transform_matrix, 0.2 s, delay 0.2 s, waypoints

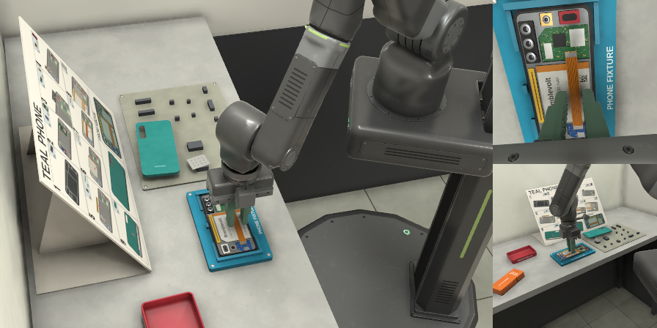R 364 343 31, 0 0 -100, -91 -41 0, 16. Camera 285 1229 1060, 6 -71 -71, -99 -14 6
matrix: 0.410 -0.912 0.000 0.364 -0.912 -0.410 -0.001 0.343 0.001 0.001 -1.000 0.031; gripper: 0.016

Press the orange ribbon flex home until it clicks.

matrix: 0.410 -0.912 -0.005 0.364 -0.912 -0.410 0.002 0.343 -0.004 0.004 -1.000 0.032; gripper: 0.000
